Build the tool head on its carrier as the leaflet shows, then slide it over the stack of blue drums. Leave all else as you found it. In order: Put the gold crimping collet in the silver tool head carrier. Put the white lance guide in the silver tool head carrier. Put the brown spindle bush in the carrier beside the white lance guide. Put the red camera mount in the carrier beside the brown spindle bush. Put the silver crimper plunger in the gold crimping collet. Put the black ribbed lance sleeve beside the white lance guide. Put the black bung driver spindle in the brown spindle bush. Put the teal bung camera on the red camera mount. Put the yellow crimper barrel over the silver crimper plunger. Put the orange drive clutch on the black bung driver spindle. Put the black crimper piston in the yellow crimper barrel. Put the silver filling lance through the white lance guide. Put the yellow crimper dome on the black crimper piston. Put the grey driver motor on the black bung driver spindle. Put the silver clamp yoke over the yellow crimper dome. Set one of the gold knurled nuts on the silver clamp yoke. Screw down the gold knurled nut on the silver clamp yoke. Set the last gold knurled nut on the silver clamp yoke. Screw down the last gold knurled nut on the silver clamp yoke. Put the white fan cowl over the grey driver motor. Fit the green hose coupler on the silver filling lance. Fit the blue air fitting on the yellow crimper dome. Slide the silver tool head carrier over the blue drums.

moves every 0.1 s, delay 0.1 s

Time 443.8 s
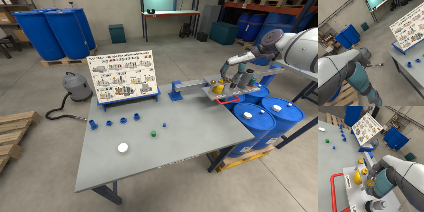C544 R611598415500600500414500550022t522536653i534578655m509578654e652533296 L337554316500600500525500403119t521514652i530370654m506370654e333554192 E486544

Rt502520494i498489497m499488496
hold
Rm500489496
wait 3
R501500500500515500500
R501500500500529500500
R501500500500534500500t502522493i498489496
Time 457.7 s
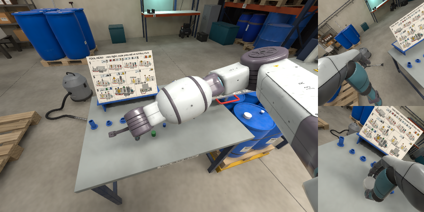C544 R471633341500600500473500596045t522524653i534589655m509590654e584546342 L337553316500600500524500403119t521514652i530370654m506370654e333554192 E486544

R545476522500500500500e555479480
R545476523e553481477
R546477523e551483474
R546477522e550485471
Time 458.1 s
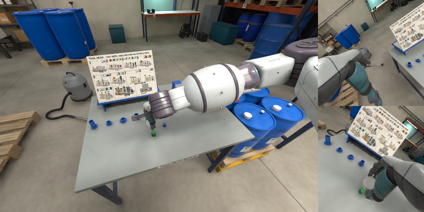C544 R491623351500600500472500596045t522524653i534589655m509590654e608537333 L337553316500600500524500403119t521514652i530370654m506370654e333554192 E486544

R545475522500500501500e547487468
R545477522e544488467
R545477523e542491466
R546477523e537492466
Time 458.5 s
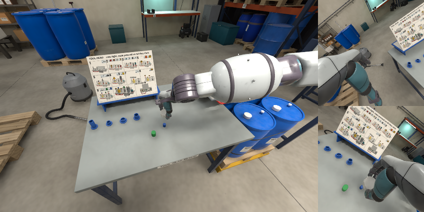C544 R511613361499600500472499596045t522524653i534589655m509590654e629531320 L337554316500600500524500403119t521514652i530370654m506370654e333554192 E486544

R546478523e535494466
R546479523e532498466
R546478523e530499467
R547479523e526501469
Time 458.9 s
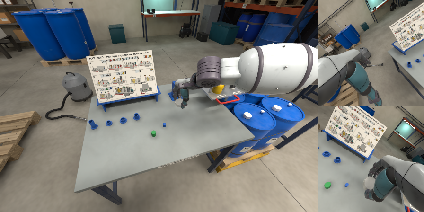C544 R531603370499600500472500596045t522524653i534589655m509590654e644529305 L337553316500600500524500403119t521514652i530370654m506370654e333554192 E486544

R547481523500501500500e523503470
R547481524e519503472
R547482523e516502473
R547483523500500500500e514504477
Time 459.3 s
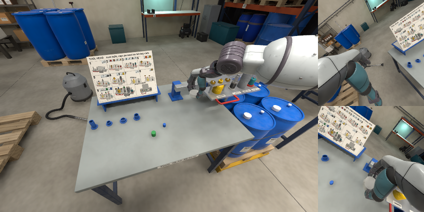C544 R554595381499600500473500596045t522524653i534589655m509590654e656530289 L337554317500600500524500403119t521514652i530370654m506370654e333554192 E486544

R547482524e512503479
R548484524e510503482
R548484524e509502484
R549487524e507503487
